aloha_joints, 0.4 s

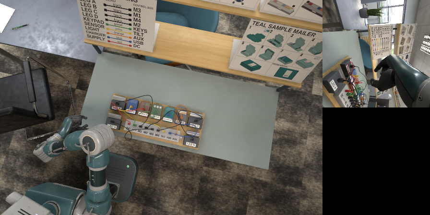R joints 117 -3 -108 123 64 -115 89, 420 40 1117, 37 -67 -65, 93 30 21, 12, tips 15 28 124, 15 66 126, 6 43 74, -10 40 66, -22 39 59. Torso joints 737. Base. Camera 414 -369 2155, 16 4 -99, 22 -97 -1
[2.040, -0.055, -1.878, 2.144, 1.118, -2.014, 1.561, 0.12, 0.015, 0.028, 0.124, 0.015, 0.066, 0.126, 0.006, 0.043, 0.074, -0.010, 0.040, 0.066, -0.022, 0.039, 0.059, 0.737, 0.000, 0.000, 0.000]

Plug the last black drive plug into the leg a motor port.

[2.106, -0.156, -1.677, 2.218, 1.189, -1.973, 1.587, 0.13, 0.015, 0.028, 0.124, 0.015, 0.067, 0.125, 0.006, 0.043, 0.074, -0.010, 0.040, 0.066, -0.021, 0.039, 0.059, 0.737, 0.000, 0.000, 0.000]
